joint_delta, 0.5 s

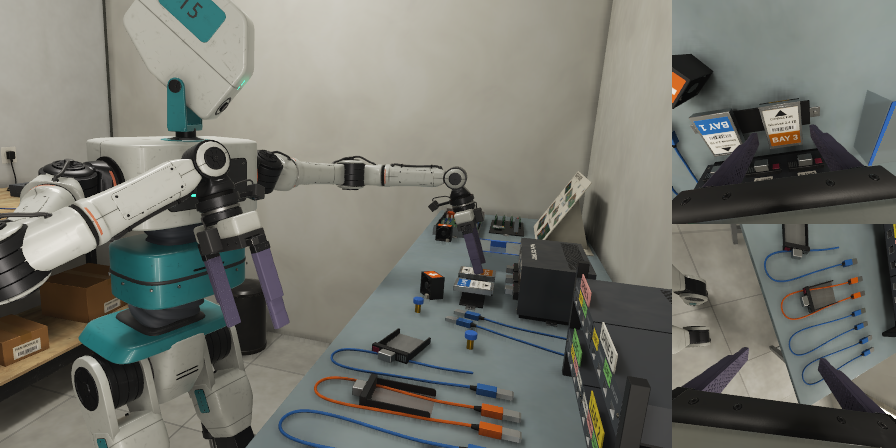R joints 78 42 -62 128 -103 103 -3, 417 -138 150, 33 9 -94, 94 -16 31, 128. L joints 61 80 -56 61 84 -72 -3, 472 696 64, 32 10 -94, -31 95 0, 94. Torso joints 357. Base. Camera 968 -674 478, -58 78 -22, 80 60 4

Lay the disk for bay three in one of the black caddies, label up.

L486501496500507516499460
